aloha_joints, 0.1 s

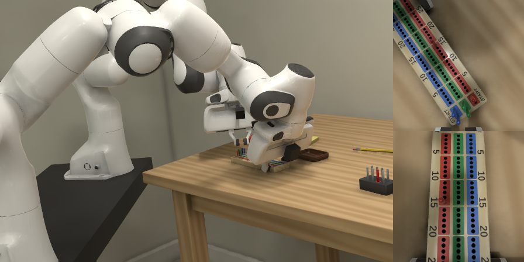R joints 5 52 34 90 -1 50 -105, 600 58 15, -30 31 -90, 71 70 1, 55. L joints -56 34 65 145 -39 18 -40, 503 181 52, 6 -34 -94, -99 -17 0, 12. Camera 678 -1610 501, -16 96 -22, 98 14 -11
[-0.978, 0.601, 1.127, 2.533, -0.684, 0.307, -0.703, 0.15, 0.091, 0.911, 0.586, 1.569, -0.025, 0.873, -1.828, 0.68]

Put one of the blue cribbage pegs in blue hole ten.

[-0.918, 0.611, 1.058, 2.522, -0.706, 0.278, -0.691, 0.15, 0.093, 0.924, 0.582, 1.576, -0.027, 0.862, -1.830, 0.56]
